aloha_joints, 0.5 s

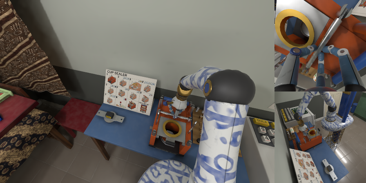R joints -10 33 0 102 3 51 8, 495 80 948, -11 1 -99, 99 0 -11, 14, tips 0 -18 146, 11 9 143, -10 9 144. Torso joints 580. Base. Camera 16 176 1605, 66 21 -72, 31 -95 0
[-0.167, 0.578, -0.004, 1.781, 0.044, 0.886, 0.133, 0.10, 0.000, -0.018, 0.146, 0.011, 0.009, 0.143, -0.010, 0.009, 0.144, 0.580, 0.000, 0.000, 0.000]

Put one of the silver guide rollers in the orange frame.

[-0.165, 0.578, -0.005, 1.780, 0.044, 0.888, 0.131, 0.12, 0.000, -0.019, 0.146, 0.012, 0.009, 0.144, -0.011, 0.010, 0.144, 0.580, 0.000, 0.000, 0.000]
